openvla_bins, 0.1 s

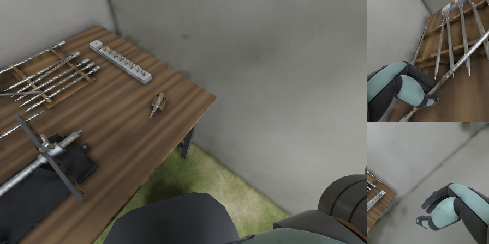R 149 -344 92, -30 23 93, -63 -78 -1, 17, tips 12 25 105, 18 54 105, 3 54 105. L -609 -89 476, 1 48 88, 3 88 -48, 17, tips 12 -24 105, 17 -54 106, 4 -55 106. Base. Camera 440, 7 -48 -87

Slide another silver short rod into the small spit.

128 128 128 128 128 128 54 128 128 128 128 128 128 128 128 128 128 128 128 128 128 128 14 128 127 128 128 129 128 128 129 128 128 128 128
